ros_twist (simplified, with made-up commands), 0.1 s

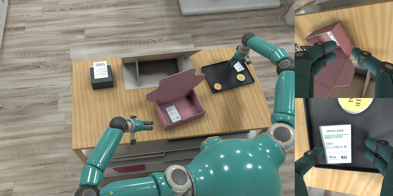R 591 -452 846, -1 -1 -100, -7 100 -1, 72, tips 0 -45 145, 12 44 146, -12 44 147. L 373 230 1002, 15 -55 -82, 53 75 -40, 26, tips 0 22 145, 12 -21 147, -12 -21 147. Base. Camera -84 418 2203, 43 -19 -88, -38 -93 1

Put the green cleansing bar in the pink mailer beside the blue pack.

right_twist: {linear: {x: 0.002, y: 0.005, z: -0.006}, angular: {x: 0.00, y: 0.00, z: 0.00}}
right_gripper: {position: 0.072}
right_thumb: {thumb_x: 0.000, thumb_y: 0.000, thumb_z: 0.000}
right_index: {index_x: 0.000, index_y: 0.000, index_z: 0.000}
right_middle: {middle_x: 0.000, middle_y: 0.000, middle_z: 0.000}
left_twist: {linear: {x: 0.000, y: 0.000, z: 0.000}, angular: {x: 0.00, y: 0.00, z: 0.00}}
left_gripper: {position: 0.026}
left_thumb: {thumb_x: 0.000, thumb_y: 0.000, thumb_z: 0.000}
left_index: {index_x: 0.000, index_y: 0.000, index_z: 0.000}
left_middle: {middle_x: 0.000, middle_y: 0.000, middle_z: 0.000}
cmd_vel: {linear: {x: 0.000, y: 0.000}, angular: {z: 0.00}}
